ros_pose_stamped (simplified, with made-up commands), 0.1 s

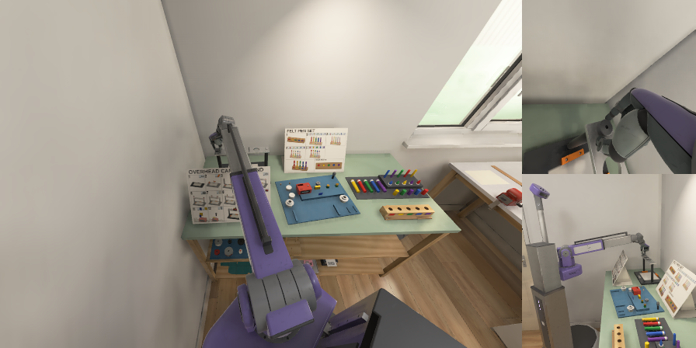R 786 -369 1047, 0 0 -100, 100 1 0, 14, tips 15 23 122, 16 69 123, 7 35 81, -8 30 73, -18 31 64. Base. Head -49 44. Camera 11 108 1667, 48 -54 -69, -75 -66 0
pose: {position: {x: 0.7856, y: -0.3688, z: 1.0473}, orientation: {x: -0.704, y: -0.710, z: 0.000, w: 0.001}}
gripper: {position: 0.0139}
thumb: {thumb_x: 0.0150, thumb_y: 0.0232, thumb_z: 0.1215}
index: {index_x: 0.0163, index_y: 0.0689, index_z: 0.1227}
middle: {middle_x: 0.0068, middle_y: 0.0354, middle_z: 0.0806}
ring: {ring_x: -0.0078, ring_y: 0.0299, ring_z: 0.0732}
little: {little_x: -0.0178, little_y: 0.0314, little_z: 0.0644}
base: {forward: 0.0000, left: 0.0000, turn_left: 0.000}
head: {pan: -0.847, tilt: 0.759}

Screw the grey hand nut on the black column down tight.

pose: {position: {x: 0.7858, y: -0.3688, z: 1.0473}, orientation: {x: -0.703, y: -0.711, z: 0.001, w: 0.000}}
gripper: {position: 0.0087}
thumb: {thumb_x: 0.0000, thumb_y: 0.0282, thumb_z: 0.1216}
index: {index_x: 0.0303, index_y: 0.0649, index_z: 0.1227}
middle: {middle_x: 0.0068, middle_y: 0.0353, middle_z: 0.0805}
ring: {ring_x: -0.0077, ring_y: 0.0300, ring_z: 0.0733}
little: {little_x: -0.0177, little_y: 0.0315, little_z: 0.0646}
base: {forward: -0.0002, left: -0.0002, turn_left: 0.000}
